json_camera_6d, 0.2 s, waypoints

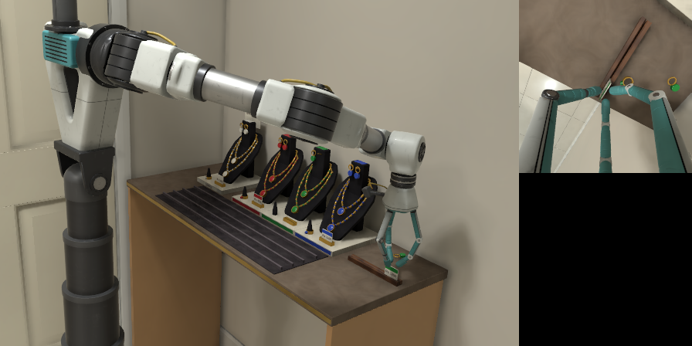R 331 220 1488, -4 95 32, 80 -16 58, 16, tips 0 -14 199, 12 7 199, -13 8 199. Base. Camera 722, 4 -95 -32
{"arm": {"position": [0.331, 0.220, 1.488], "rotation": [-0.601, -0.281, 0.748, 0.798, -0.160, 0.581], "gripper": 0.016, "thumb": [0.000, -0.014, 0.199], "index": [0.012, 0.007, 0.199], "middle": [-0.013, 0.008, 0.199]}, "base": [0.000, 0.000, 0.000]}

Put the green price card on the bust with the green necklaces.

{"arm": {"position": [0.330, 0.239, 1.495], "rotation": [-0.602, -0.280, 0.748, 0.798, -0.165, 0.580], "gripper": 0.016, "thumb": [0.000, -0.014, 0.199], "index": [0.011, 0.007, 0.199], "middle": [-0.012, 0.008, 0.199]}, "base": [0.000, 0.000, 0.000]}
